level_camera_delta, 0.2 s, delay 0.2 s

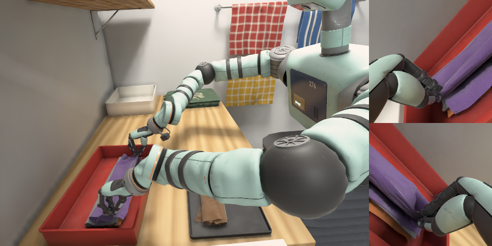R -200 425 666, -25 97 1, -97 -25 2, 0, tips 11 28 104, 17 38 104, 5 41 105. L -205 424 399, -25 97 1, 97 25 -2, 0, tips 12 -33 105, 19 -42 105, 4 -41 105. Base. Camera 1258, -2 43 90, 100 5 0

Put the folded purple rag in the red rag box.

R504509499500500497500t503520493i499489495m500496498 L504509499500500497500t503479491i497514494m499506497 B500500500
